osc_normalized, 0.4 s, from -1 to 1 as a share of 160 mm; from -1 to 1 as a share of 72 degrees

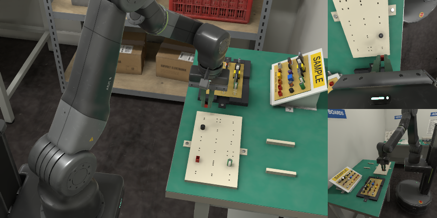R 376 366 52, 0 0 -100, -100 4 0, 9. Base. Camera 374 -618 960, -9 72 -69, 99 14 1

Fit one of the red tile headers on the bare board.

[0.062, 0.511, 0.049, 0.000, 0.000, 0.000, 0.89, 0.000, 0.000, 0.000]
